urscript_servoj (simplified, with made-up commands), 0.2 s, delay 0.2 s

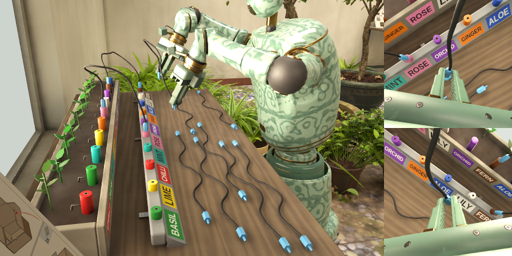R joints 135 27 -96 110 111 -90 62, 576 -47 155, 49 15 -86, 69 -67 28, 13. L joints 123 58 -88 122 113 -92 47, 555 205 117, 41 -19 -89, -69 -70 -17, 13. Torso joints 137. Base. Camera 689 1225 437, -17 -91 -37, -98 18 1
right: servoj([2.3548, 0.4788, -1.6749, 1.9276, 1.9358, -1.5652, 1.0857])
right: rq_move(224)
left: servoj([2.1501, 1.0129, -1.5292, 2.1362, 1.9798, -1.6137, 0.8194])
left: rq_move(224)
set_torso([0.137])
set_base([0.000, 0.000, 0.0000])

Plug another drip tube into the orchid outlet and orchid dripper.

right: servoj([2.3204, 0.4975, -1.6720, 1.9820, 1.7019, -1.4484, 1.3845])
right: rq_move(254)
left: servoj([2.0298, 1.0964, -1.4636, 2.1690, 1.7393, -1.3561, 0.8456])
left: rq_move(254)
set_base([0.000, 0.000, 0.0001])
